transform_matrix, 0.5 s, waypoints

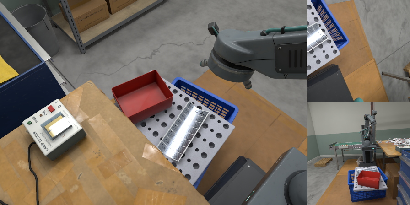R 472 -36 985, 22 -63 -74, -75 -60 28, 142, tips 0 -82 147, 71 41 147, -71 41 147. Camera 313 415 1470, 38 -34 -86, -68 -73 0
matrix: 0.620 -0.752 0.222 0.472 -0.498 -0.597 -0.629 -0.036 0.606 0.280 -0.745 0.985; gripper: 0.142; thumb: 0.000 -0.082 0.147; index: 0.071 0.041 0.147; middle: -0.071 0.041 0.147

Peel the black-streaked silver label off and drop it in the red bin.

matrix: 0.796 -0.602 0.059 0.478 -0.496 -0.706 -0.506 -0.037 0.346 0.374 -0.861 0.826
